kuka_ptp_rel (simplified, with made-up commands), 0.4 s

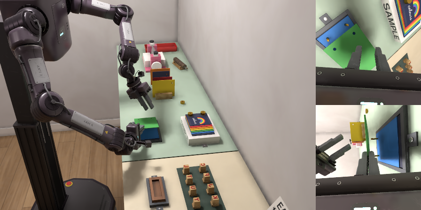R joints 22 37 -58 60 -31 47 97, 468 -100 79, 26 94 -20, 4 -22 -98, 2. L joints 72 20 -109 94 -46 -43 37, 494 0 136, 48 -11 -87, 78 -41 48, 28. Torso joints 945. Base. Camera 620 -1291 913, -5 86 -51, 100 5 -2

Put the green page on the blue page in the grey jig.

R: PTP_REL {A1 0.40, A2 -0.50, A3 -0.32, A4 -1.05, A5 -0.20, A6 0.52, A7 0.11}
R: GRIP(0.0)
L: PTP_REL {A1 -1.75, A2 -4.24, A3 -0.38, A4 -3.92, A5 0.20, A6 -3.01, A7 0.34}
